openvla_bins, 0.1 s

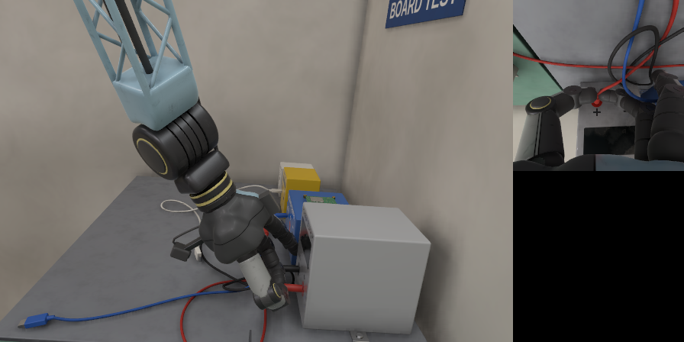R 38 180 590, 51 80 31, -1 -36 93, 0, tips 0 -14 157, 30 96 176, 0 10 159, -30 98 174. Camera 378, 7 -95 -29

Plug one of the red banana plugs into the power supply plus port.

129 128 128 128 128 128 0 128 128 128 128 128 128 128 128 128 128 128 128
